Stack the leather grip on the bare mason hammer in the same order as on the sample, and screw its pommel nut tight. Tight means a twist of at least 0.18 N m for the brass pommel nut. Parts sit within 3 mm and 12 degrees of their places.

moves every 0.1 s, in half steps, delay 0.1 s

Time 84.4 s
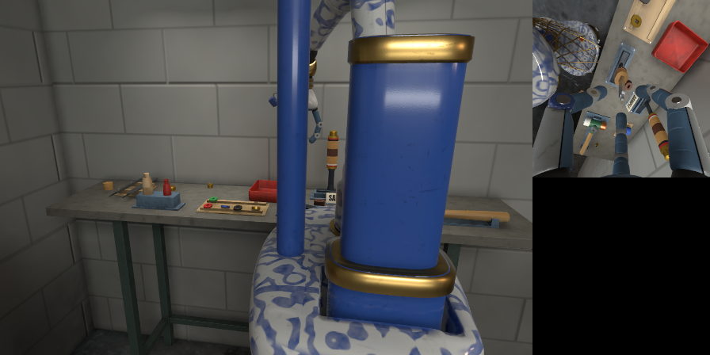C516 R526544513499600502518498598047t500468646i528516647m472516647e551453439

R512474512500464498500
R517480515498464500500
R522486518498462500500
R524492520500462500500
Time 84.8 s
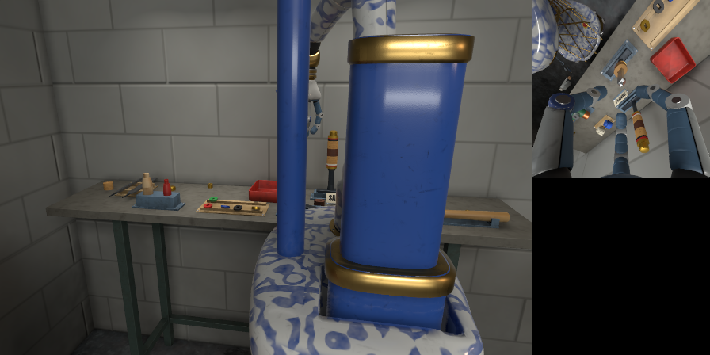C516 R530539515499600501489499599047t500468646i528516647m472516647e552453440

R526496519502464498500
R526498519502464498500
R524502520500464500500
R524506520500462500500
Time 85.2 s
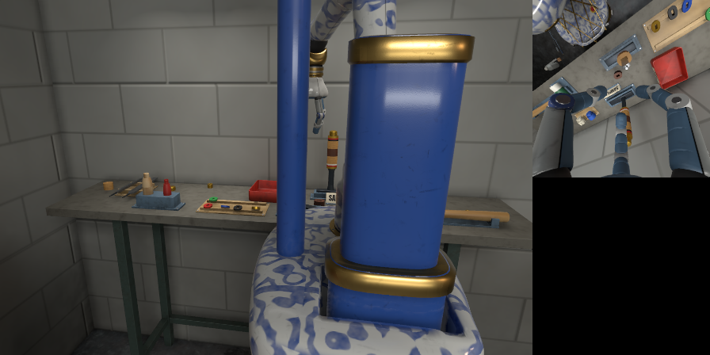C516 R535538520499600502462498592047t500468646i528516647m472516647e553454443

R524508520500462498500
R524512518500462498500
R519518517500462500500
R517524513502464500500
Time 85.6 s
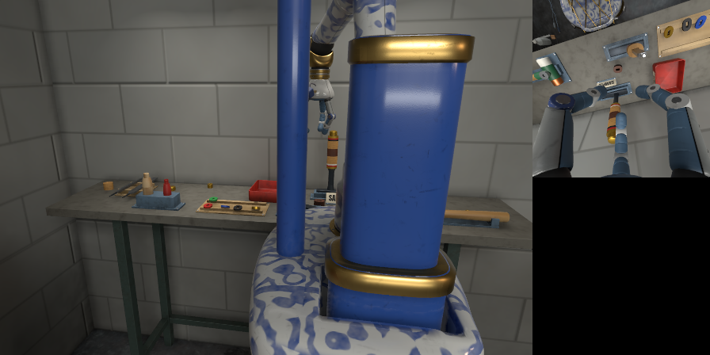C516 R540541524499600501436499577047t500468646i528516647m472516647e555455447

R512528510502464500500
R510528508500462498500
R507530505500464498500
R503532504500462500500
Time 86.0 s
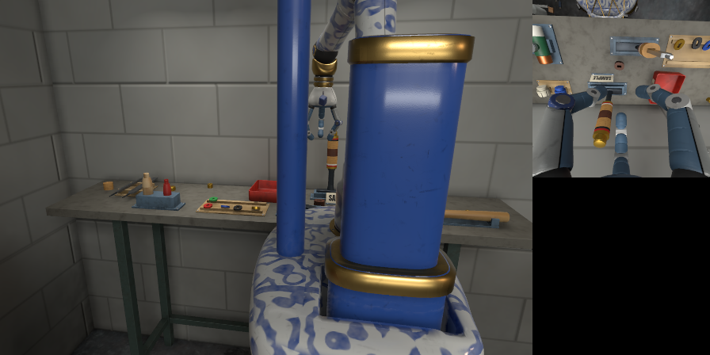C516 R543547526499600501417499556047t500468646i528516647m472516647e556456451

R500532500500462500500
R502532500500464500500
R502532500502464500500
R500532500502462500500
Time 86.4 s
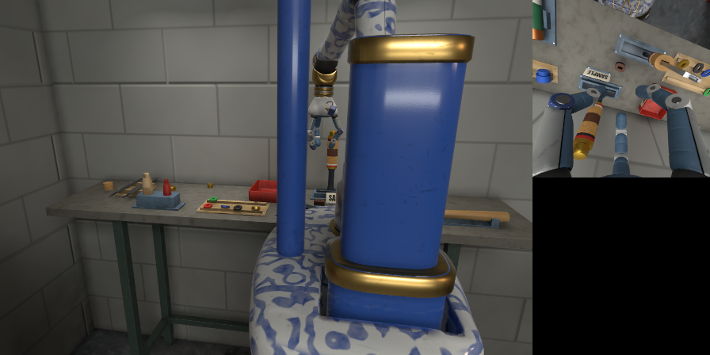C516 R543554527499600500405499530047t500468646i528516647m472516647e558458454

R498532500500462498500
R500532500500464498500
R502530500500466500500
R500518500500478500500
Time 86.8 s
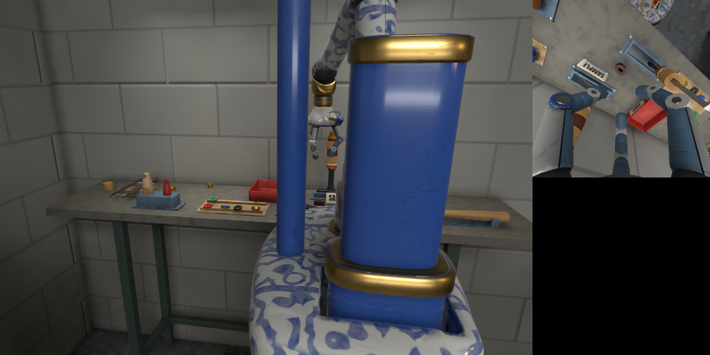C516 R543562527499600500400499501047t500468646i528516647m472516647e559459458

hold
hold
hold
R502514500500484500500
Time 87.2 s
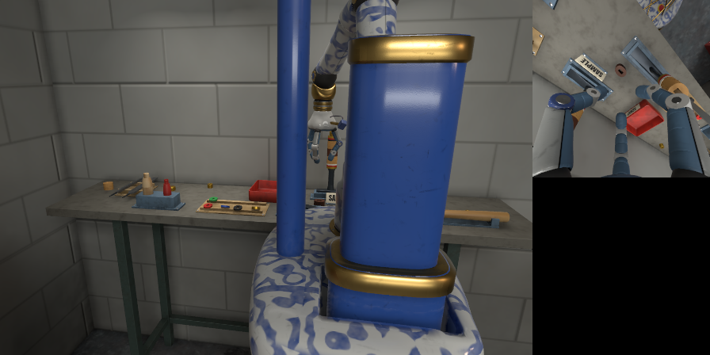C516 R543563527499600500400499495047t500468646i528516647m472516647e559459458

R500528500500468500500
R500534500500462500500
R500532500502462500500e516510517
R500532500502462500500
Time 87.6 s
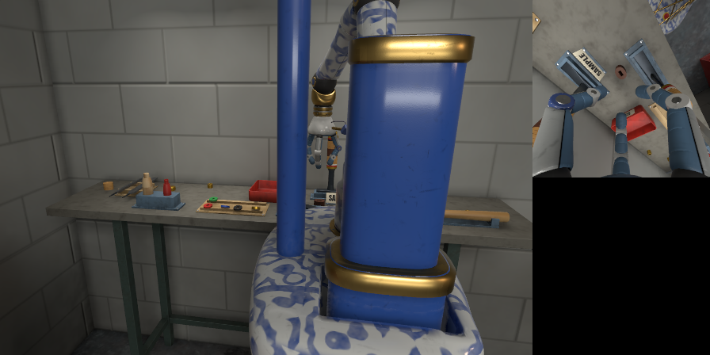C516 R543569527499600500404499472047t500468646i528516647m472516647e562462462

R500532500500462500500
R500532498500464498500
R500532500500464498500
R500532500500466500500
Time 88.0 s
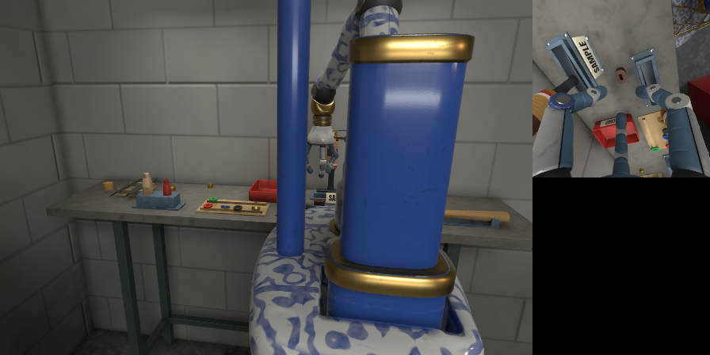C516 R543576527500600500416500446047t500468646i528516647m472516647e564464466

R500532500500470500500
R500532498500480500500
R500530500502490500500
R500524500
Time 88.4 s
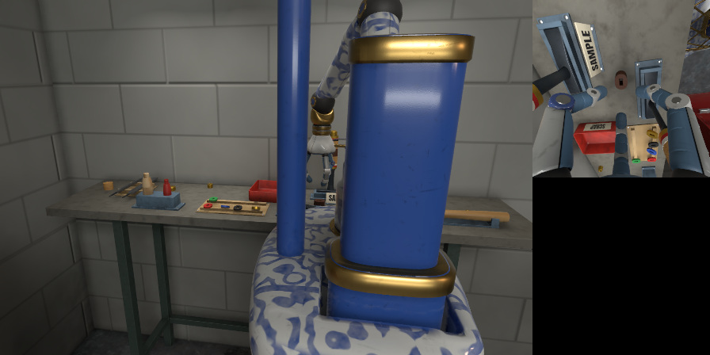C516 R543584527500600500428500431047t500468646i528516647m472516647e565467470

R500518500
R500512500500500500500
R500506500
R502502500
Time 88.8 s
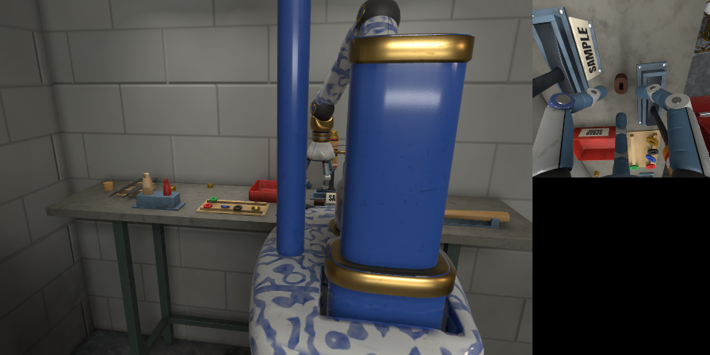C516 R543587527500600500429500430047t500468646i528516647m472516647e565469472

hold
R500500500
hold
R500502500
R500518500
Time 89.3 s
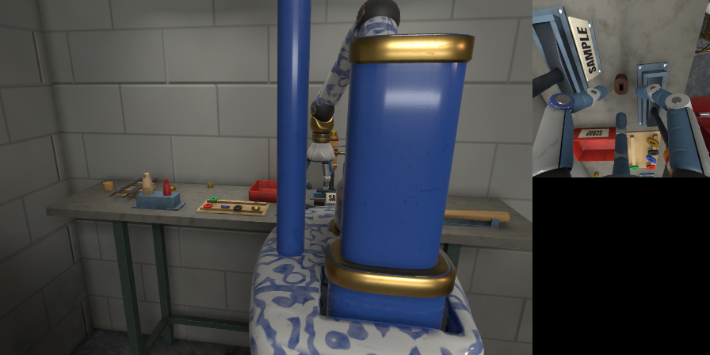C516 R543588527500600500429500430047t500468646i528516647m472516647e565469472

R500536500
R500546500500498500500
R498548500500498500500
R500536500
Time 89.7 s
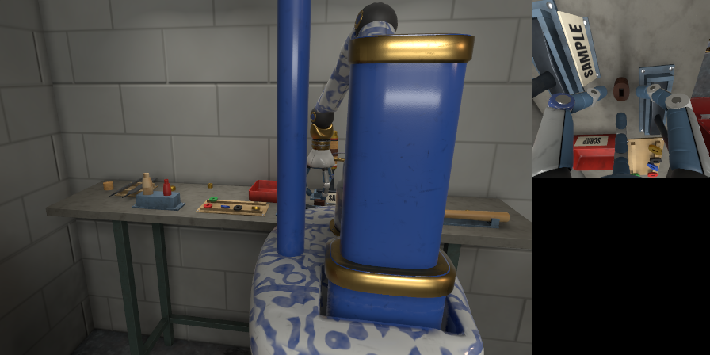C516 R543596527500600500429500429047t500468646i528516647m472516647e565473478

R500520500
R500510500
hold
hold
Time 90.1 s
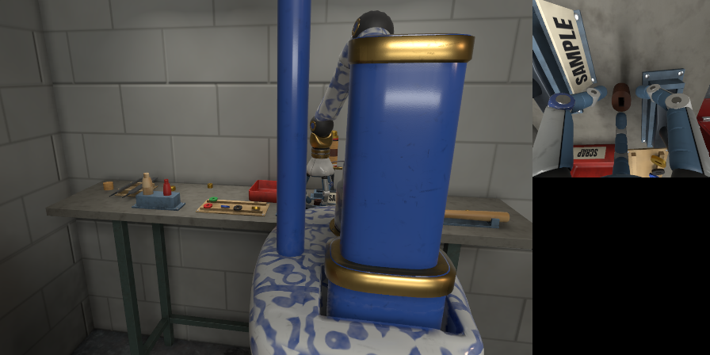C516 R543600527500600500429500429047t500468646i528516647m472516647e565475479

hold
Rt500504500i496497500m504498500
hold
Rt500504500i496498500m504498500
Rt500504500i496498500m504497500
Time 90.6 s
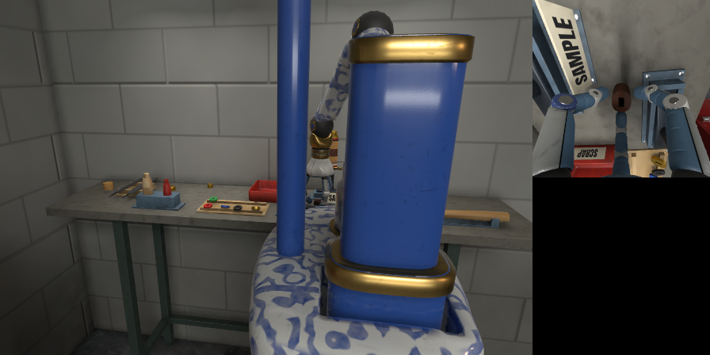C516 R543600527500600500429500429040t500472646i524514647m476514647e565475479

Rt500504500i496498500m504497500
Rt500504500i496498500m504497500
Rt500504500i496498500m505498500
Rt500504500i496498500m505498500
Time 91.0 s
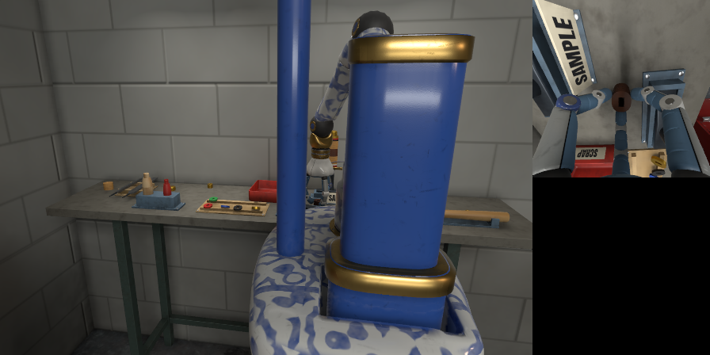C516 R543600527500600500429500429030t500477646i520512647m480511647e565475479

Rt500499500i499500500m501500500
Rt500503498i495497497m505497497
Rt500507497i490494495m510494495
Rt500510496i487493494m512493494
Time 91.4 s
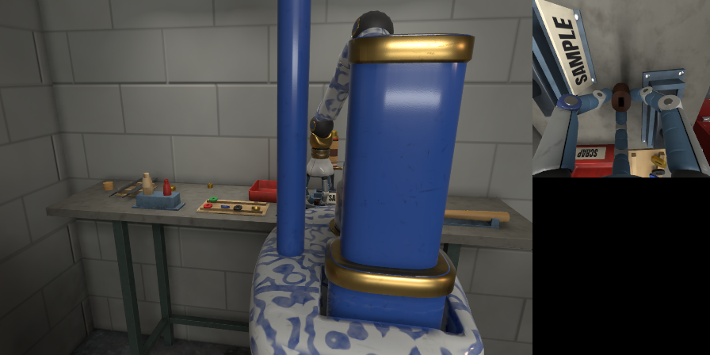C516 R543600527500600500429500429027t500478646i519511646m482510646e565475479

hold
hold
R500486500i489493495
R500474500500502500500
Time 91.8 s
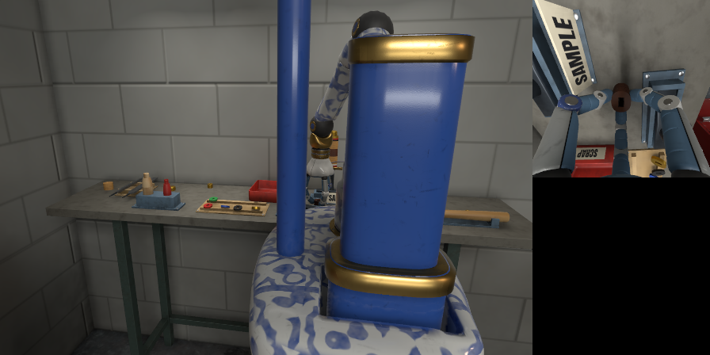C516 R543599527500600500429500429026t500478646i518511646m482510646e565474479

R502468500500508500500
R500466500500516500500
R498466500500526500500
R498466500500534500500
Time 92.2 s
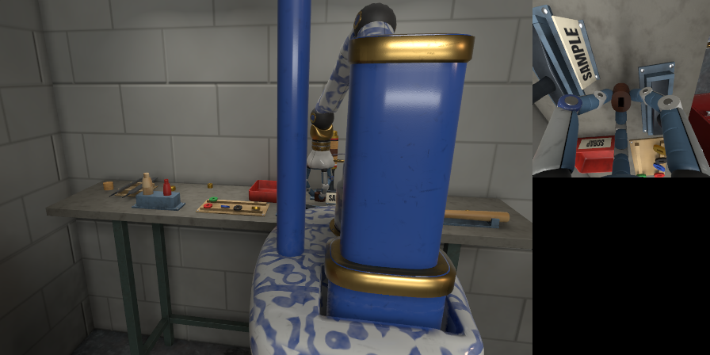C516 R543592527500600500421500439026t500478646i519511646m482510646e564470474

R500466500500538500500
R500468500500538500500
R502468500498538500500
R500466500498538500500
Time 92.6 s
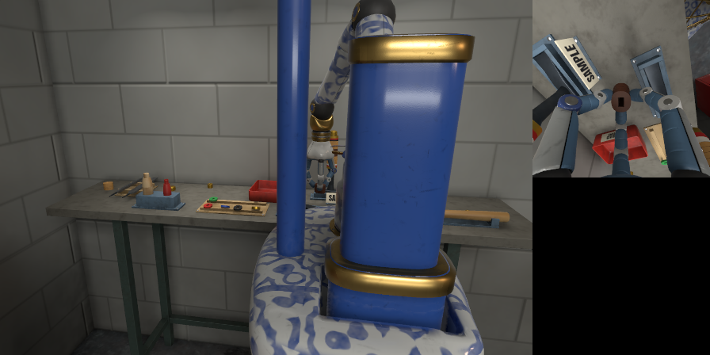C516 R543585527500600500407500464026t500478646i519511646m482510646e562467470

R500466500500538500500
R500468500500536500500
R500468500500538500500
R500466500500538500500
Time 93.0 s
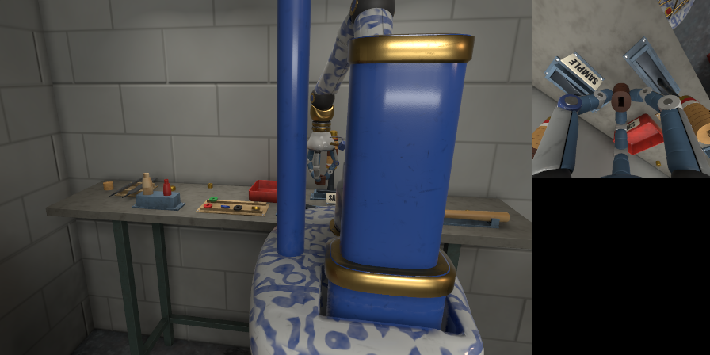C516 R543577527500600500400500493026t500478646i519511646m482510646e560464466

R500466500500536500500
R500466500500538502500
R502468500500538502500
R502468500500538500500
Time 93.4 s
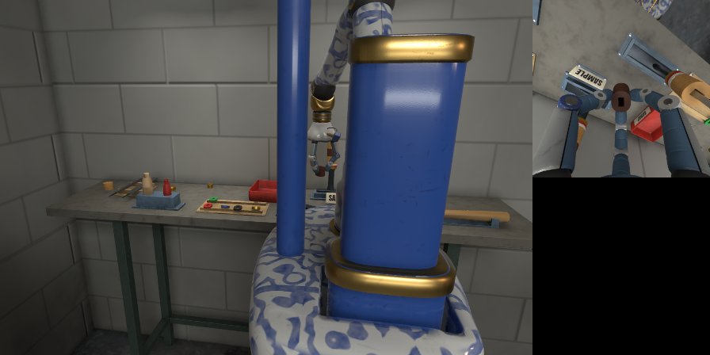C516 R543570527499600500403499522026t500478646i519511646m482510646e558461461

R500468500498536500500
R498466500500536500500
R500466500500538500500i489492495m511493495
R500468500500538500500
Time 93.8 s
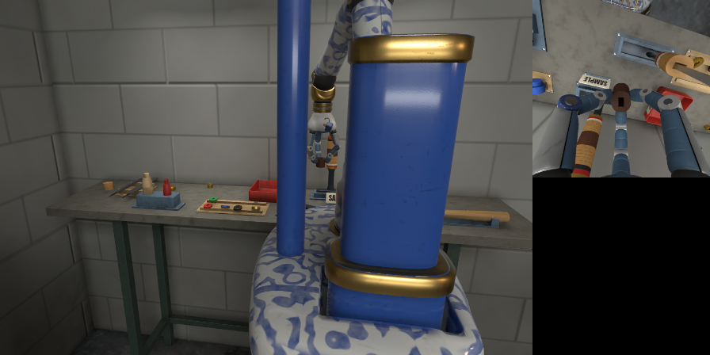C516 R543563527500600500413500549026t500478646i519511646m482510646e556459457

R500468502500538500500
R500468500498536500500
R500466500500538500500
R500466500500538500500
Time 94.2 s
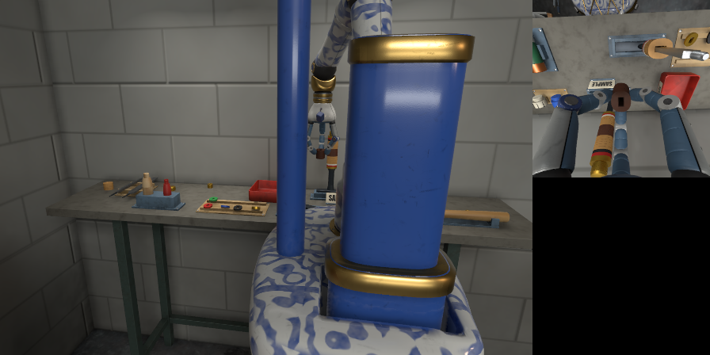C516 R543555527500600500431500572026t500478646i519510646m482510646e555457454

R500468500500538500500
R502468500500538500500
R500466500500538500500
R500466500500538500500
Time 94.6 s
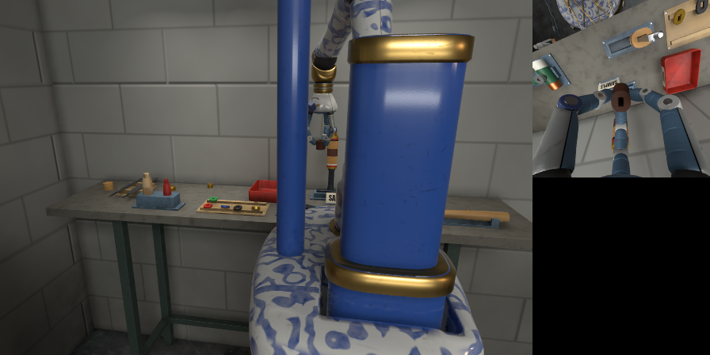C516 R543548527500600500455500589026t500478646i519510646m482510646e554456451

R500468500500538500500
R500468498500536500500
R497468496498536500500
R493468495500536500500
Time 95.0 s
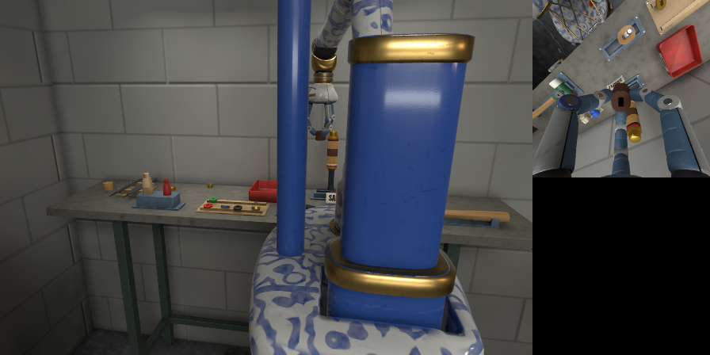C516 R543541526500600500482500598026t500478646i519510646m482510646e553455449

R491470494500538500500
R488474490500536502500
R493484493500522502500
hold
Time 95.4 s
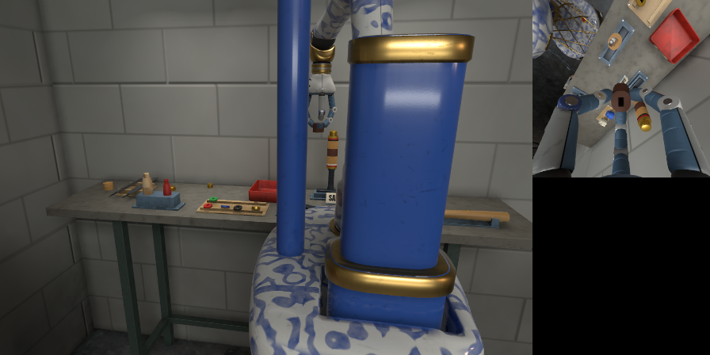C516 R541536525500600500507500600026t500478646i519510646m482510646e553455446

hold
hold
R491492494500516500500
R481486485500532500500
R476486480500536500500
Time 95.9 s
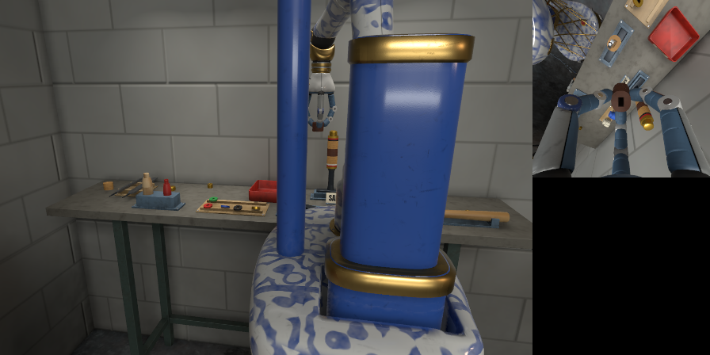C516 R539534524500600500516500599026t500478646i519510646m482510646e552454445

R476492480498538500500
R476496480498538500500
R476498478500536500500
R476500478500536500500
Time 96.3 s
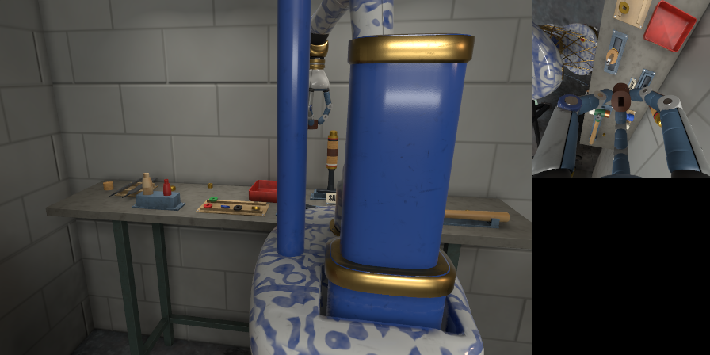C516 R534533519500600499543501590026t500478646i519510646m482510646e551453441

R474500479500536500500
R474504481500528500500
R476506480498516500500
R483510485498508502500i489492494m509493495
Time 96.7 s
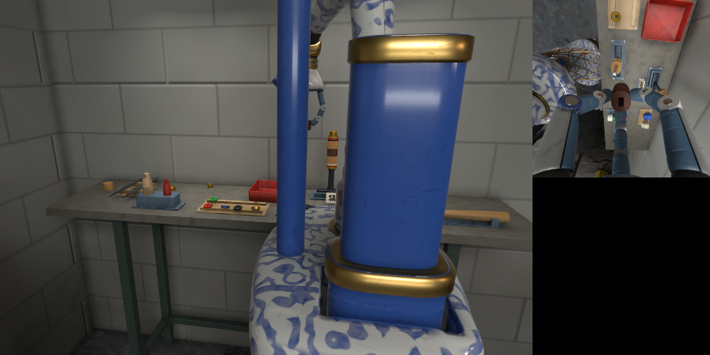C516 R528533514500600500563500578026t500478646i519510646m482510646e550453438

R490512492
R495510495500500500500
R498506498
R500504500
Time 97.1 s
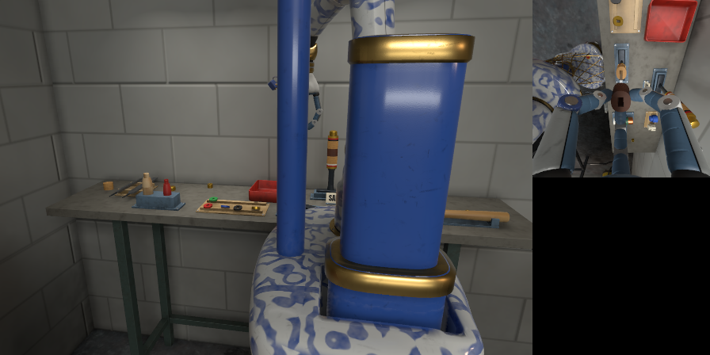C516 R526536513500600499565501576026t500478646i519510646m482509646e550453438

R500502500
hold
hold
R500510500
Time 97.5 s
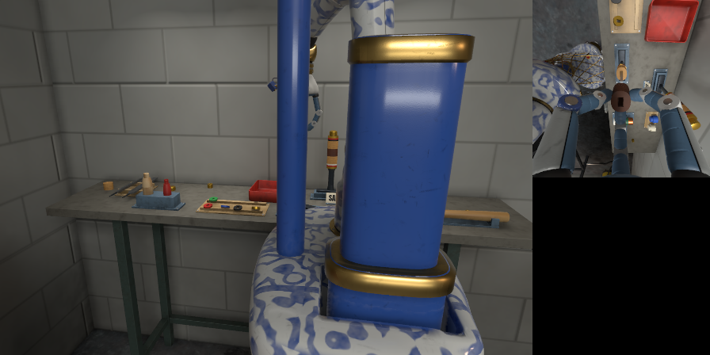C516 R526536513500600499565501576026t500478646i519510646m482509646e550453438

R502520500498498502500
R502522500
R502520500
R500518500
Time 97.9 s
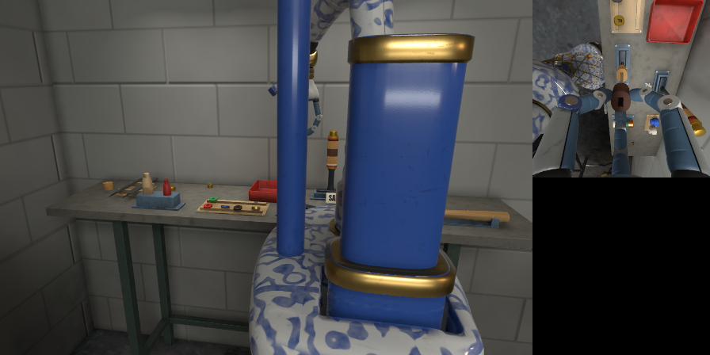C516 R526541513499600498564502577026t500478646i519510646m482509646e550453440

R500516500
R500518500
R500522500t500510496i490492495m510495496
R500534500
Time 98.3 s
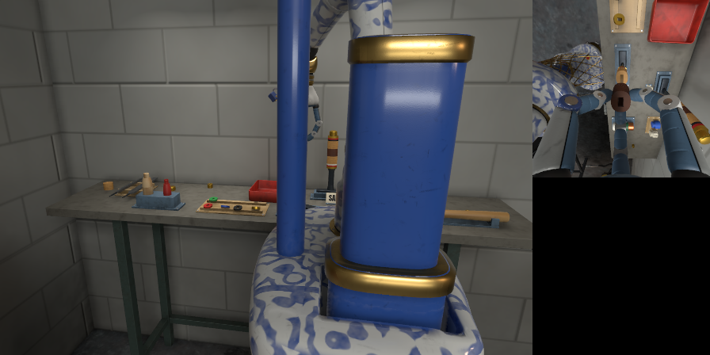C516 R526545513499600498564502577026t500478646i519510646m482509646e550453441

R500546500
R500556500
R500556500
R500542500
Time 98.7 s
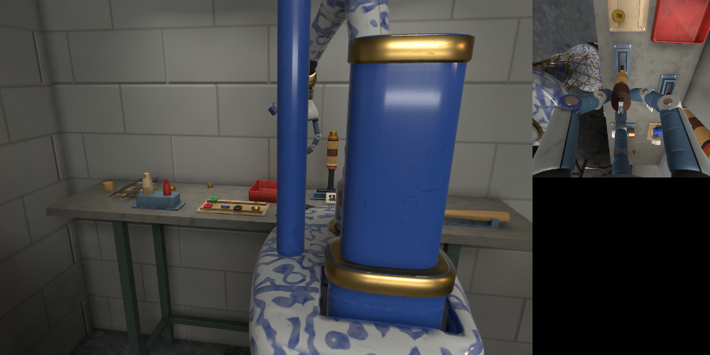C516 R526557513499600498564502577026t500478646i519510646m482510646e549455446

R500526498
R502512498
R502504500
hold
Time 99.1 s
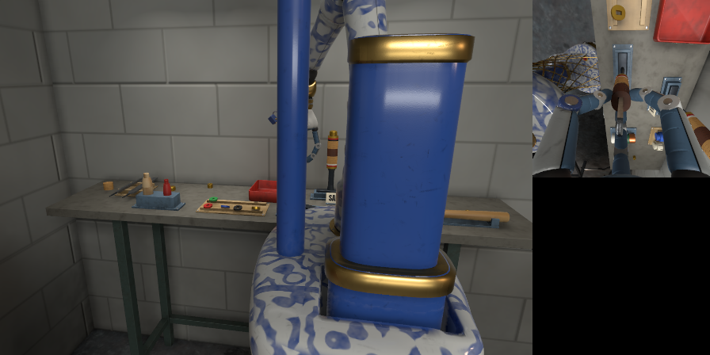C516 R526561513499600498564502577026t500478646i519510646m482510646e549455448

hold
R500498500t500507497i492494496m507495496
R500496500t500502499i497498499m502498499
Rt500499500i501500500m499500500
R500496500t500499500i501501500m499501500
R500494500t500498500i502501500m499501500
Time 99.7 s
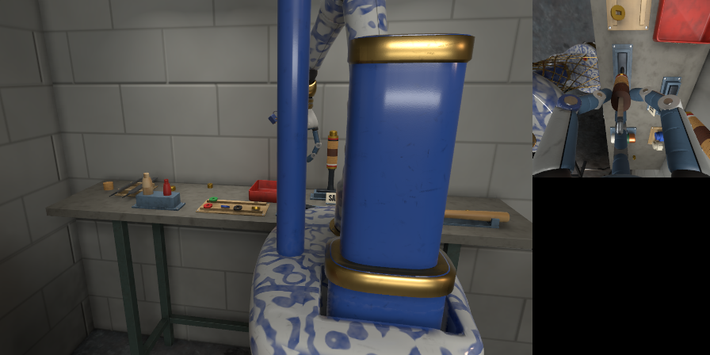C516 R526560513499600498564502577029t500476646i520511647m481510646e549455447

R500488500t500498500i502501500m498501500
R500466500t500495500i505503500m494504500
R500442498t500494500i506504500m493505500
R500422500m494504500
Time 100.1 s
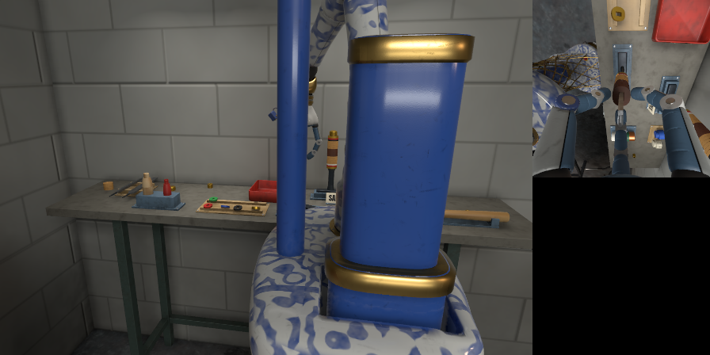C516 R526555513499600498564502577037t500473646i524513647m477512646e549454444

R500414500
R500430500
R500454500
R500478500
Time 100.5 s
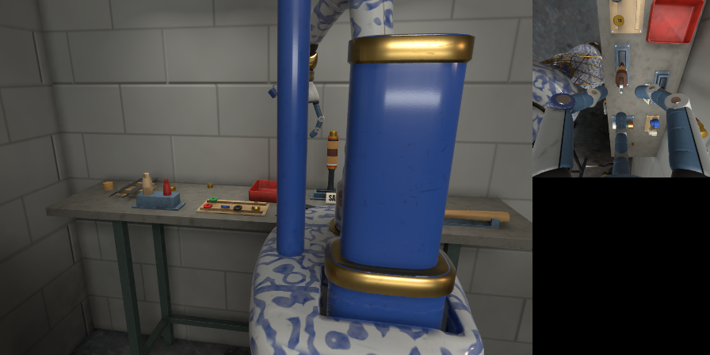C516 R526539512499600499564502577046t500469646i527515647m473515646e550453438

hold
R500498500
hold
R500500500
B500503500
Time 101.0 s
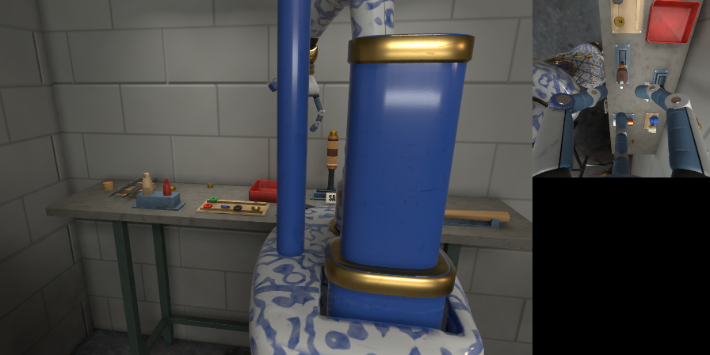C516 R526537512499600498564502577046t500469646i527515647m473515646e550453438

B500507500
B501513500
B502518500
B502523500
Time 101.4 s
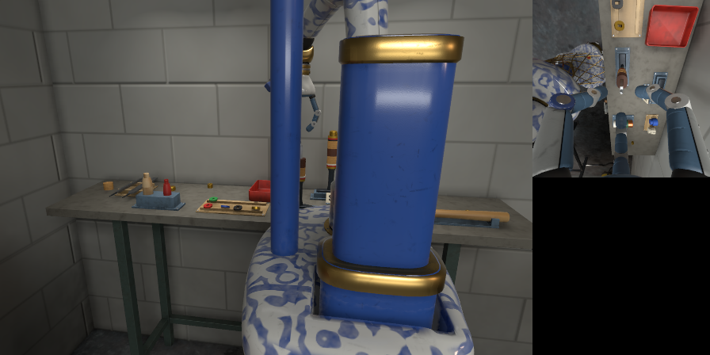C516 R521537514499600498564502577046t500469646i527515647m473516646e545453440

B502527500
B502531501
B502535501
B503540500
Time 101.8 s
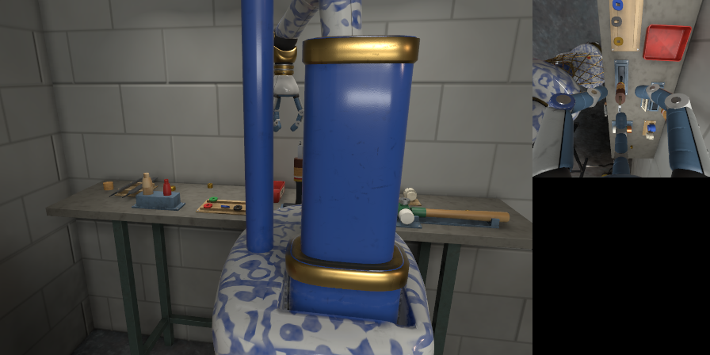C516 R508537517499600498564502577046t500469646i527515647m473516646e532453443

B504543500
B504546500
B503549500
B503551501
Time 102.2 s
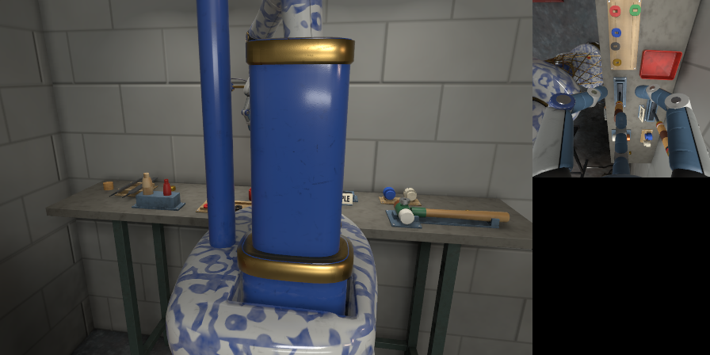C516 R488537522499600498564502577046t500469646i527515647m473516646e512453448

B504552501
B504553500
B504553500
B504554501
